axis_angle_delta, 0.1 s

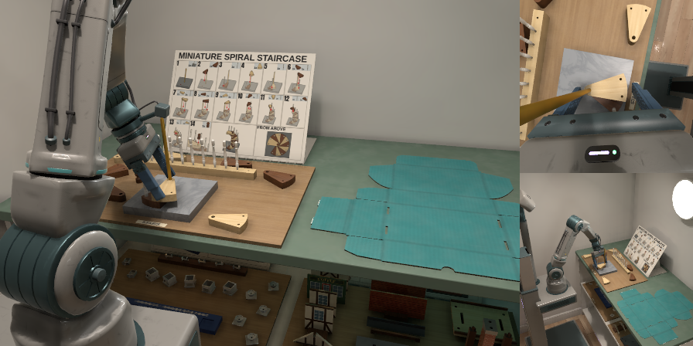R 467 57 72, 8 -40 -91, -98 -20 0, 94. Camera -319 -363 511, 87 23 -44, 23 -97 -3

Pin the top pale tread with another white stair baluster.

position: 0.4 1.8 3.6; rotation: 0.45 0.03 -0.89 2.0
